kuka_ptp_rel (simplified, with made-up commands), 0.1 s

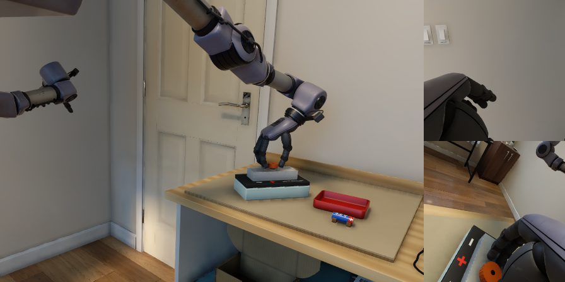R joints 49 24 25 37 -108 -142, 477 -448 903, 0 0 -100, -53 85 0, 35, tips 14 22 124, 23 71 125, 5 72 126, -13 70 122, -33 71 110. L joints 1 3 98 -48 -64 102, 517 407 1005, 61 14 -78, -8 -97 -24, 96, tips 15 12 123, 26 -105 124, 5 -106 125, -16 -106 122, -40 -102 103. Torso joints 655. Base. Camera -479 -624 1151, 91 36 -20, 37 -93 5

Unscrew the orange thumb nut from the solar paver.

R: PTP_REL {A1 -3.78, A2 1.50, A3 6.60, A4 5.46, A5 0.09, A6 7.72}
